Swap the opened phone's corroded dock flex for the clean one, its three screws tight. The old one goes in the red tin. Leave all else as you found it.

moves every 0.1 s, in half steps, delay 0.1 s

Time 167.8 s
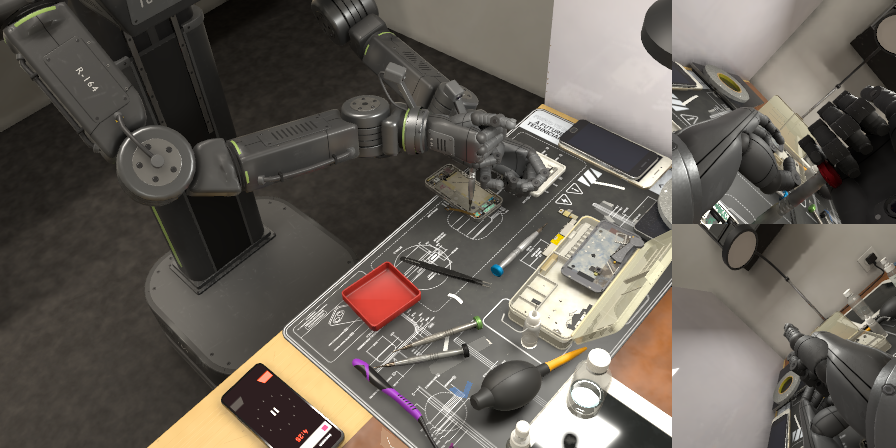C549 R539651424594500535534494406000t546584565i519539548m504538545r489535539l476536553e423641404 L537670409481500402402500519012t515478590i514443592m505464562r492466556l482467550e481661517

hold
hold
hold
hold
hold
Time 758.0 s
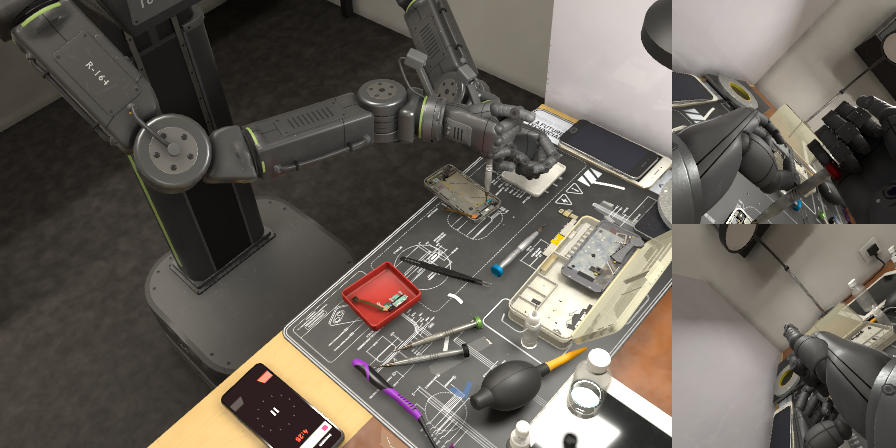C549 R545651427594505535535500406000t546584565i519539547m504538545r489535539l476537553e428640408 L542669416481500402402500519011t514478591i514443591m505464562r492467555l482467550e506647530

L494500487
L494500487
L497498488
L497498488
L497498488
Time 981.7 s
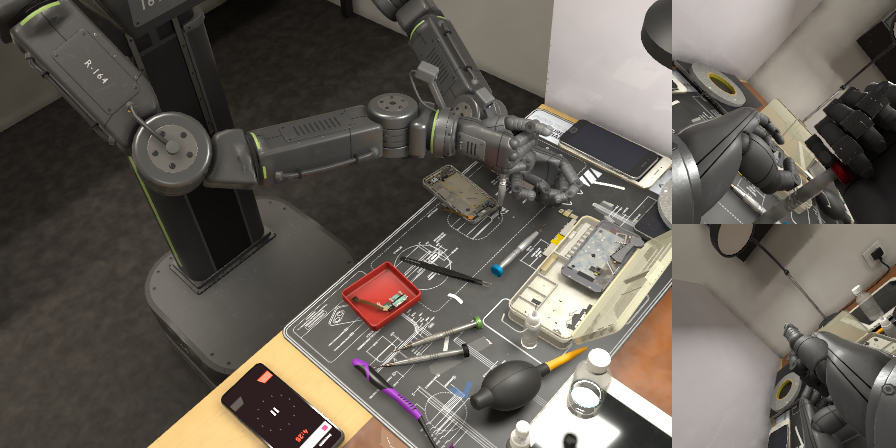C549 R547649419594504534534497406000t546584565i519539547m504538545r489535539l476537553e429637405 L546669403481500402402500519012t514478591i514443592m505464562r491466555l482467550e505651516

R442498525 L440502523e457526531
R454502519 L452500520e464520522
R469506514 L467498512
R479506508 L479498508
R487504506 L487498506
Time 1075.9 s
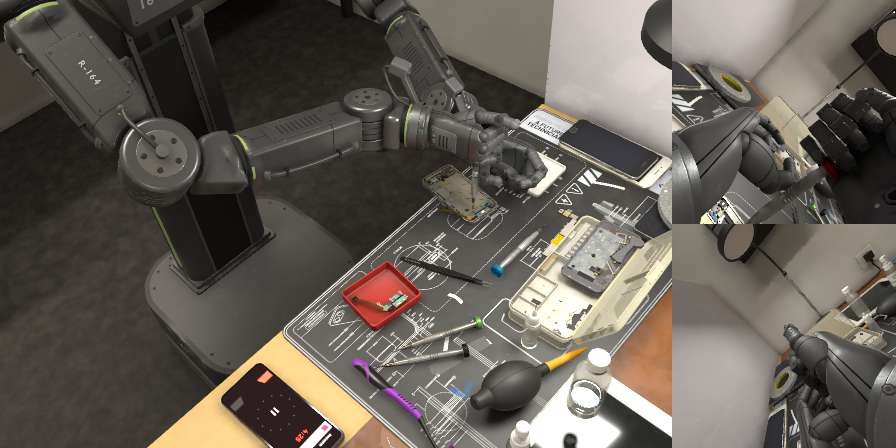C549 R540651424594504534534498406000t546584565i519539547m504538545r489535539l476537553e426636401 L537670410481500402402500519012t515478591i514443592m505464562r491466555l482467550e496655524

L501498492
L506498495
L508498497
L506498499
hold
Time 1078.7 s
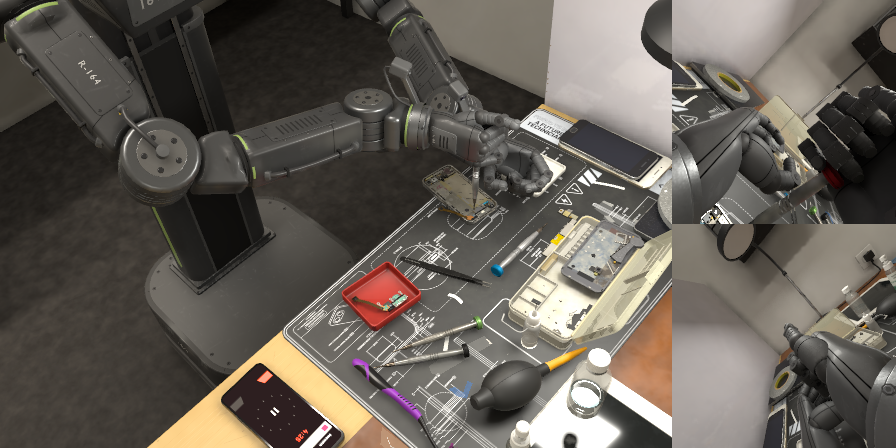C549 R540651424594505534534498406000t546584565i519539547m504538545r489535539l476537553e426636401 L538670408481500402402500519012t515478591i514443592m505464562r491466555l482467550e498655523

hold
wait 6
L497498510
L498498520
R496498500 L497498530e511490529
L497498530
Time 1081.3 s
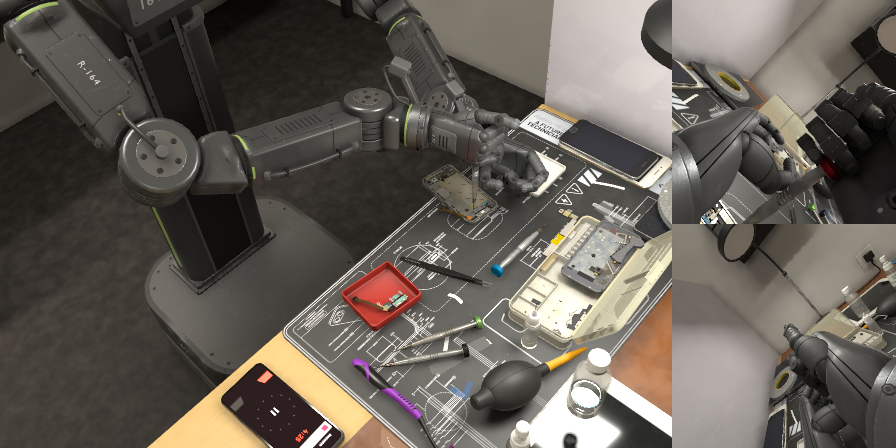C549 R540651424594504534534498406000t546584565i519539547m504538545r489535539l476537553e426636401 L537670408481500402402500519012t515478591i514443592m505464562r491466555l482467550e498655523

hold
hold
hold
hold
L498498500
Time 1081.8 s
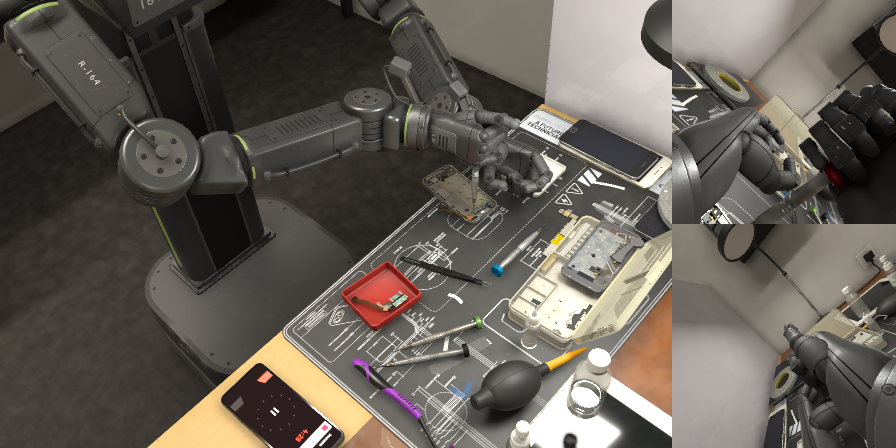C549 R540651424594504534534498406000t546584565i519539547m504538545r489535539l476537553e426636401 L538670408481500402402500519012t515478591i514443592m505464562r491466555l482467550e498654523

hold
hold
hold
R500496500
R500494500
R500494500
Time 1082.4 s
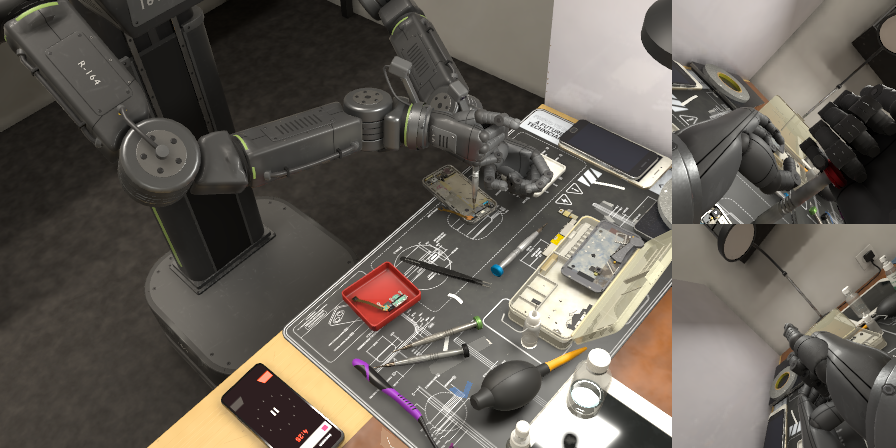C549 R540651424594504534534498406000t546584565i519539547m504538545r489535539l476537553e426636401 L538670408481500402402500519012t515478591i514443592m505464562r491466555l482467550e499654523

hold
hold
R498502500500500502500
hold
hold
hold
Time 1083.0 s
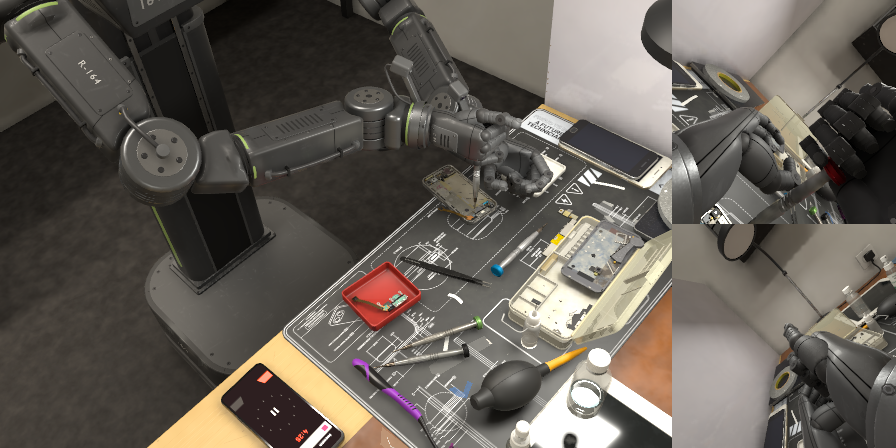C549 R540651424594505534534498406000t546584565i519539547m504538545r489535539l476537553e426636401 L538670408481500402402500519012t515478591i514443592m505464562r491466555l482467550e499654523

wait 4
R496500500
R494502501
R496500500
hold
hold
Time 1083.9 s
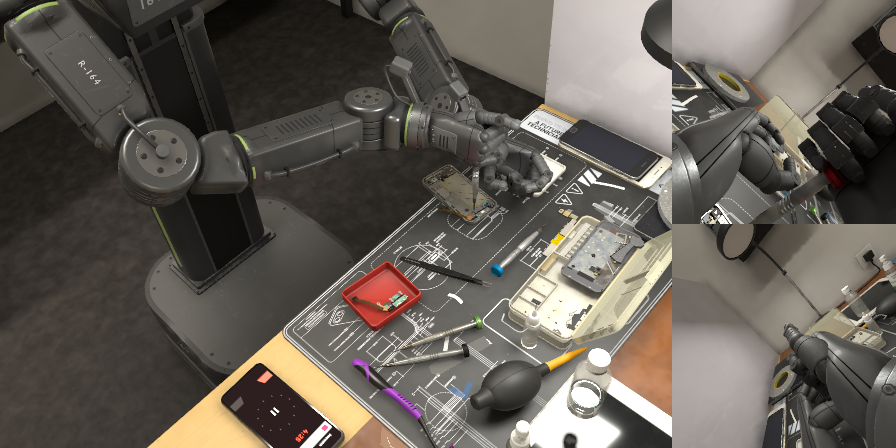C549 R540652424594505534534498406000t546584565i519539547m504538545r489535539l476537553e426636401 L538670408481500402402500519012t515478591i514443592m505464562r491466555l482467550e499654523

hold
hold
hold
hold
hold
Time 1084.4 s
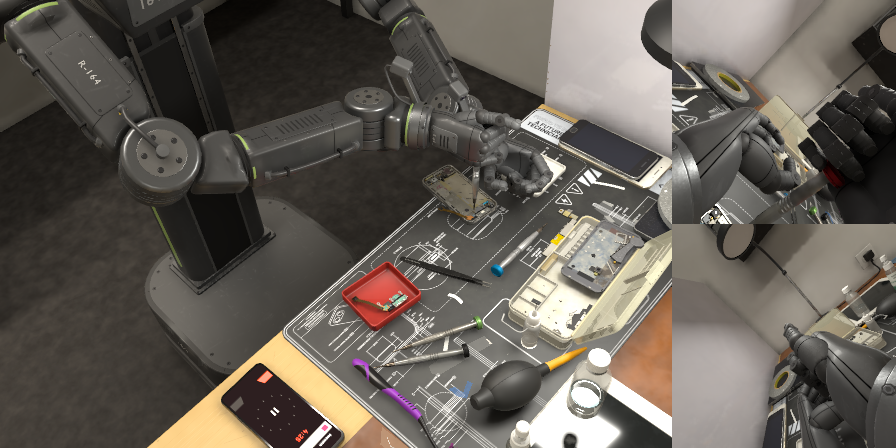C549 R540651424594505534534498406000t546584565i519539547m504538545r489535539l476537553e426636401 L538670408481500402402500519012t515478591i514443592m505464562r491466555l482467550e499654523

hold
hold
hold
hold
hold
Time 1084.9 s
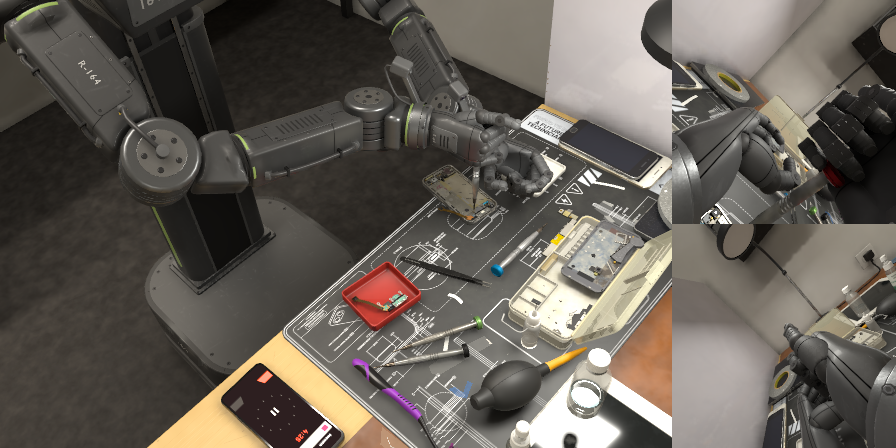C549 R540651424594505534534498406000t546584565i519539547m504538545r489535539l476537553e426636401 L538670408481500402402500519012t515478591i514443592m505464562r491466555l482467550e499654523

hold
hold
hold
hold
hold
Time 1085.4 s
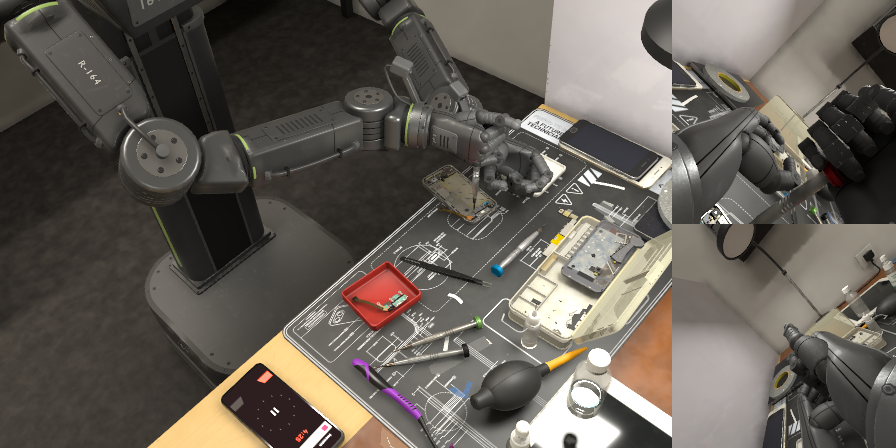C549 R540651424594505534534498406000t546584565i519539547m504538545r489535539l476537553e426636401 L538670408481500402402500519012t515478591i514443592m505464562r491466555l482467550e499654523

hold
hold
hold
hold
hold
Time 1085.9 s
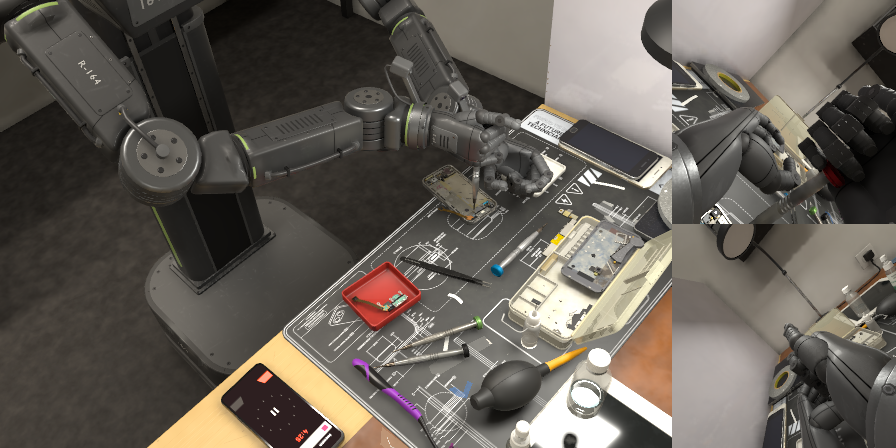C549 R540651424594505534534498406000t546584565i519539547m504538545r489535539l476537553e426636401 L538670408481500402402500519012t515478591i514443592m505464562r491466555l482467550e499654523

hold
hold
hold
hold
hold
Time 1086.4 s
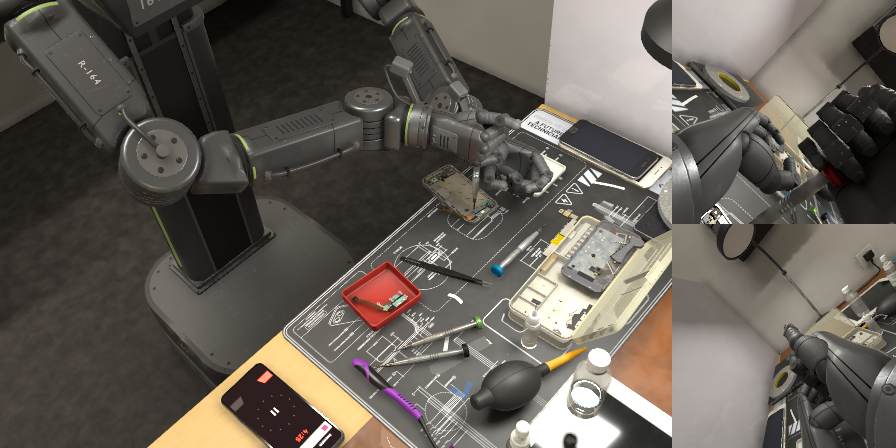C549 R540651424594505534534498406000t546584565i519539547m504538545r489535539l476537553e426636401 L538670408481500402402500519012t515478591i514443592m505464562r491466555l482467550e499654523

hold
hold
hold
hold
hold
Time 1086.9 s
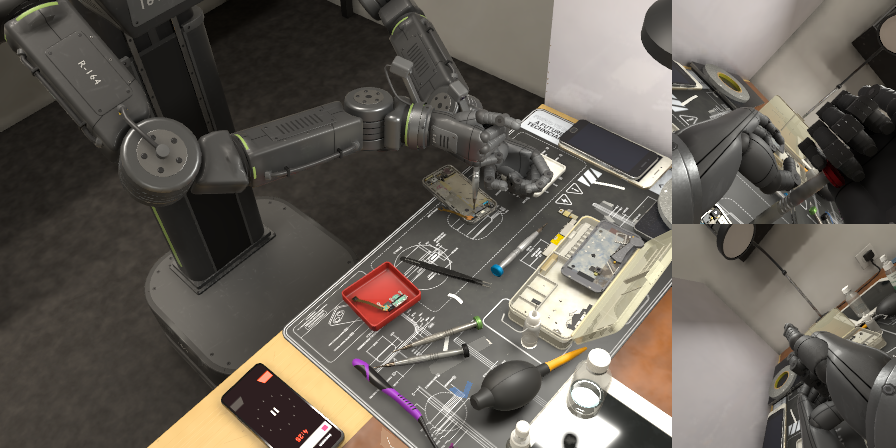C549 R540651424594505534534498406000t546584565i519539547m504538545r489535539l476537553e426636401 L538670408481500402402500519012t515478591i514443592m505464562r491466555l482467550e499654523

hold
hold
hold
hold
hold
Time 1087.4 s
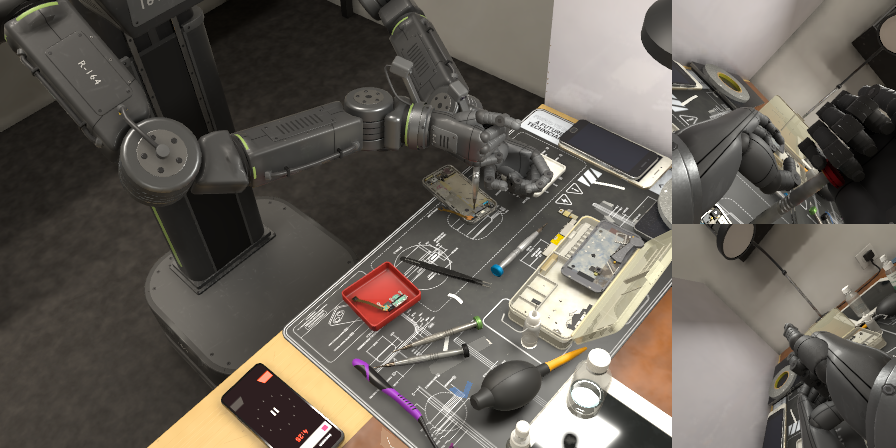C549 R540651424594505534534498406000t546584565i519539547m504538545r489535539l476537553e426636401 L538670408481500402402500519012t515478591i514443592m505464562r491466555l482467550e499654523

hold
hold
L497498512
R498500498 L499498522
L497496530
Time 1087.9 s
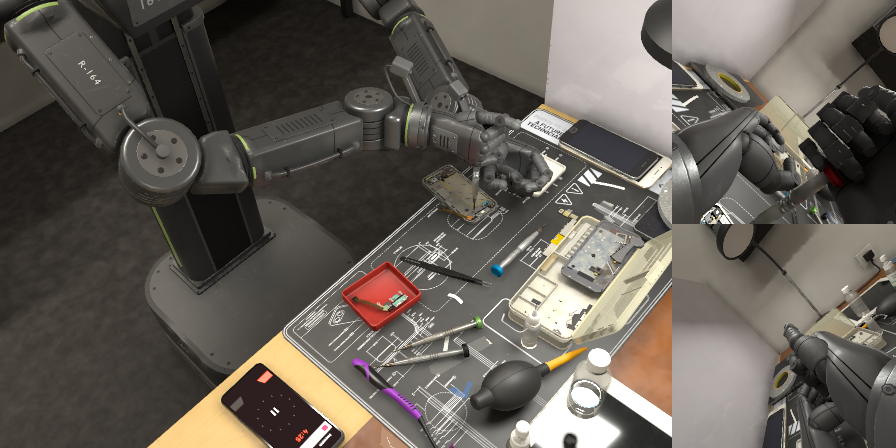C549 R540652424594505534534498406000t546584565i519539547m504538545r489535539l476537553e426636401 L538670410481500402402500519012t515478591i514443592m505464562r491466555l482467550e499654525

L497496530
R498498500 L497496523
hold
hold
hold
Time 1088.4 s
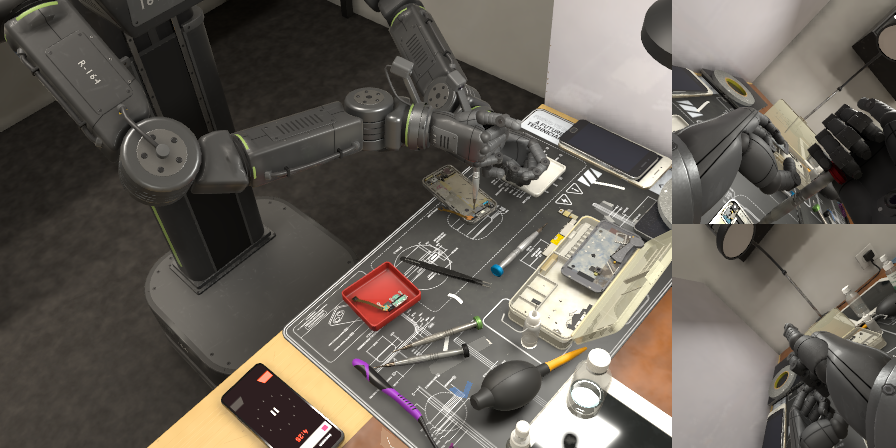C549 R540652424594505534534498406000t546584565i519539547m504538545r489535539l476537553e426636401 L538670414481500402402500519012t515478591i514443592m505464562r491466555l482467550e499653529

R498496500500500498500
hold
hold
R496498500
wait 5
R498500500
hold
hold
hold
hold
L494498501
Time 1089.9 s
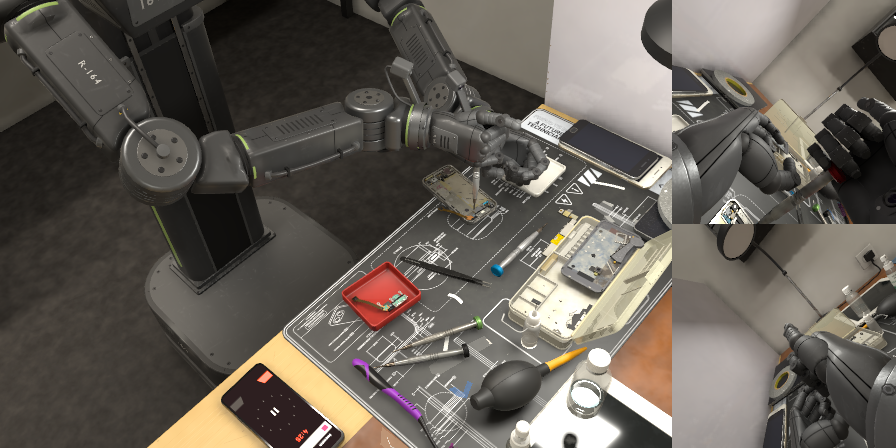C549 R540652424594505534534498406000t546584565i519539547m504538545r489535539l476537553e426637401 L538670414481500402402500519012t515478591i514443592m505464562r491466555l482467550e499653529

L492498501
L492500497
L493500493
L495500489
L494498487
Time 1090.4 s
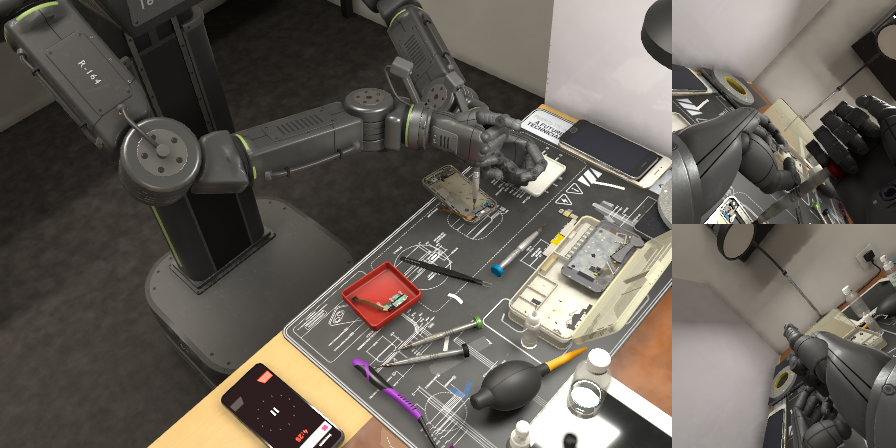C549 R540652424594505534534498406000t546584565i519539547m504538545r489535539l476537553e426636401 L538670414481500402402500519012t515478591i514443592m505464562r491466555l482467550e498654528

L494498487
L495498489t499501500
L495500489
L495500489
L496500486
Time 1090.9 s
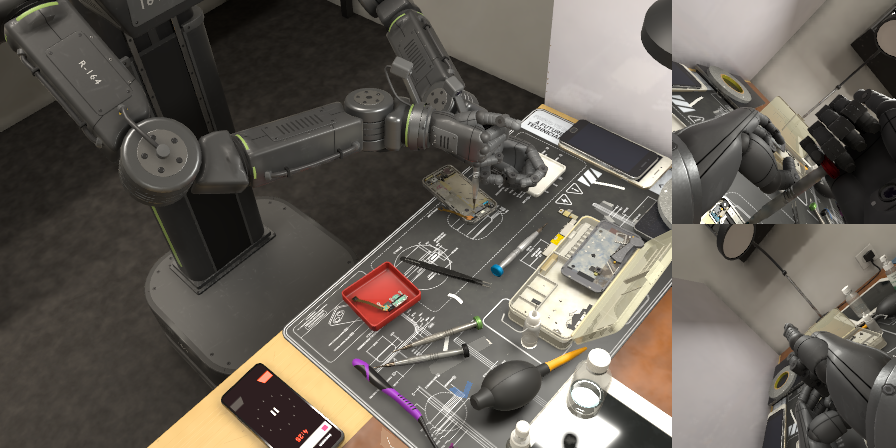C549 R540652424594505534534498406000t546584565i519539547m504538545r489535539l476537553e426636401 L537670411481500402402500519011t514477590i514443592m505464562r491466555l482467550e498654526

L496498486
L501498490
L506498497t500502500
L507498509
L506498519t501500500
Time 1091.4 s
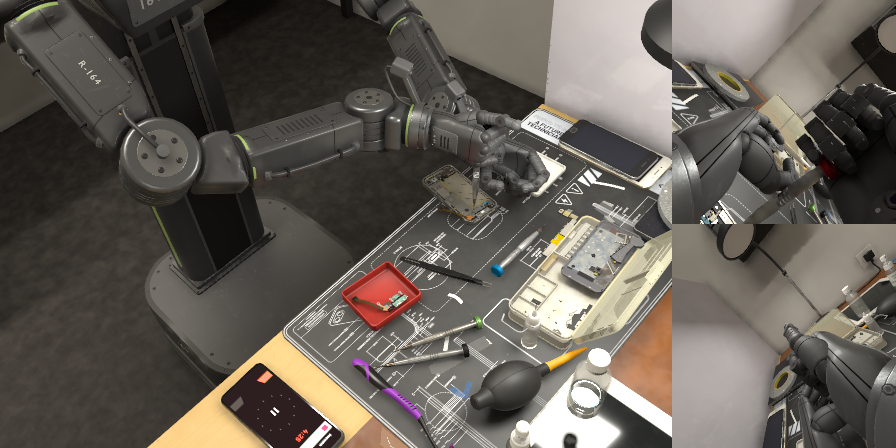C549 R540652424594505534534498406000t546584565i519539547m504538545r489535539l476537553e426637401 L538670409481500402402500519013t514479590i514443592m505464562r491466555l482467550e498654524

L501496528
L497496530t500499500
L495496523
L491498513
L492498501
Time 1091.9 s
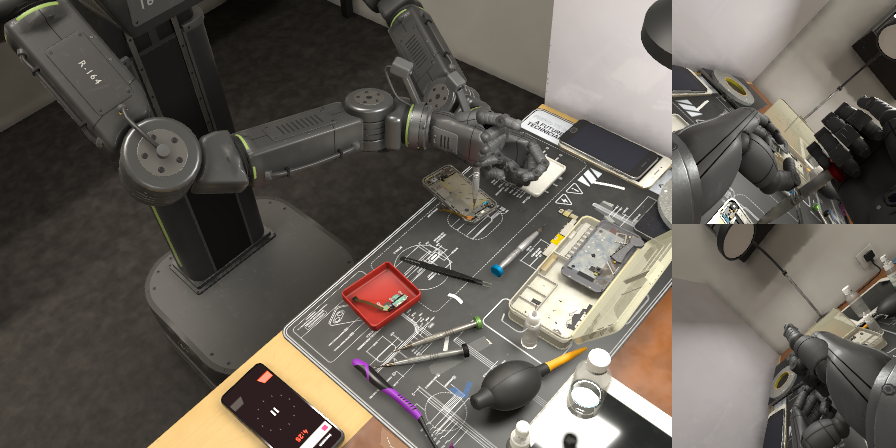C549 R540652424594505534534498406000t546584565i519539547m504538545r489535539l476537553e426637401 L538670414481500402402500519012t514478590i514443592m505464562r491466555l482467550e498654528

L493498493
L495498489
L494498487
L494498487
L494498487
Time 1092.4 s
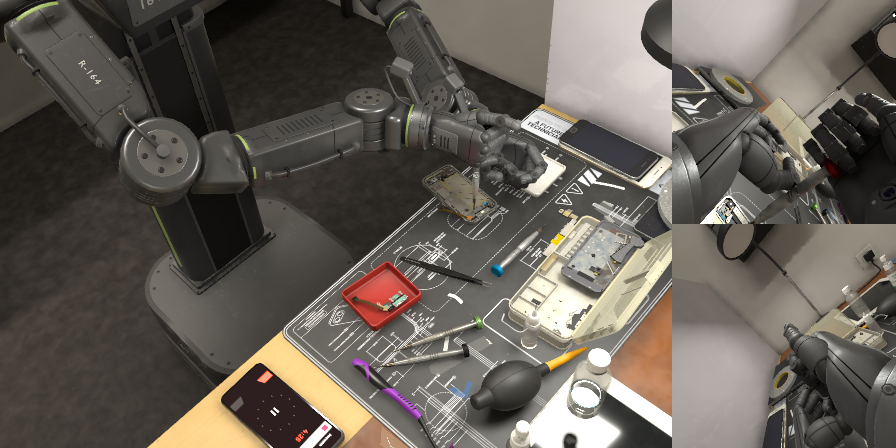C549 R540652424594505534534498406000t546584565i519539547m504538545r489535539l476537553e426637401 L537670412481500402402500519011t514477590i514443592m505464562r491466555l482467550e498654527

L495500489
L497500488t500502501
L497500488
L496500486
L495498491
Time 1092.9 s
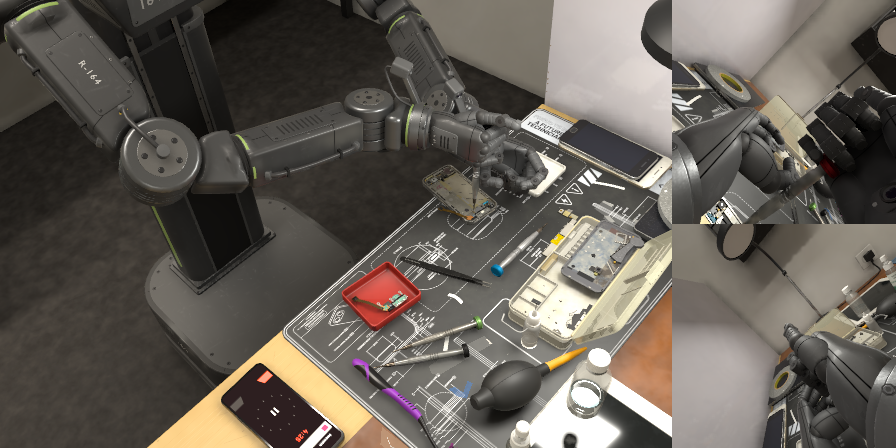C549 R540652424594505534534498406000t546584565i519539547m504538545r489535539l476537553e426637401 L537670410481500402402500519012t514478591i514443592m505464562r491466555l482467550e497655525

hold
Lt500501500
L498498500
L502498500
L506498499
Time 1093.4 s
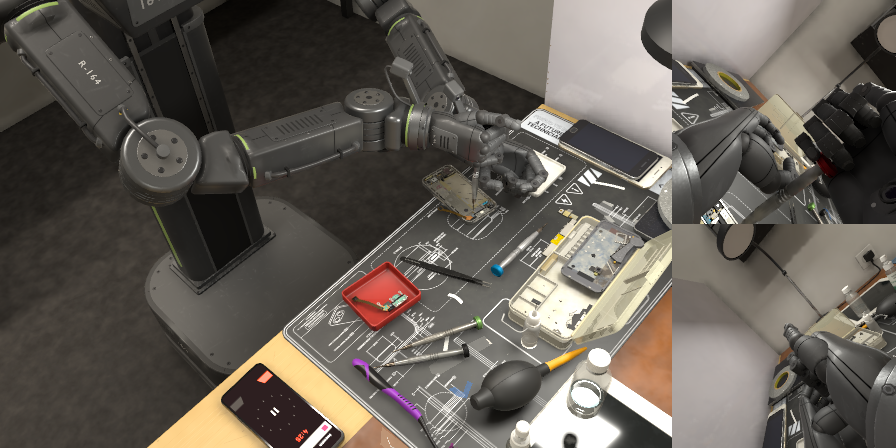C549 R540652424594505534534498406000t546584565i519539547m504538545r489535539l476537553e426637401 L537670409481500402402500519012t514478591i514443592m505464562r491466555l482467550e497655524

L508498499
L506498499
hold
Lt500499500
hold
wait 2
